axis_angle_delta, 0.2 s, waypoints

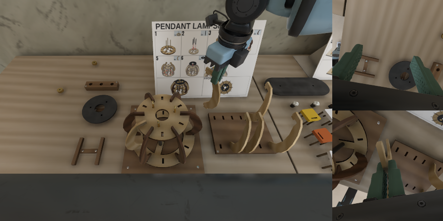R 500 -152 213, -1 0 -100, 63 -78 -1, 5. L 395 426 279, -2 21 -98, 100 5 -1, 76. Base. Head 0 57. Camera 178 0 533, 54 0 -84, 0 -100 0

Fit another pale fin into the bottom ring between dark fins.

right position: 1.2 2.7 1.1; rotation: 0.00 -0.02 1.00 24.0; gripper: 0.0
left position: 0.0 0.0 0.0
base: 0.0 0.0 0.0
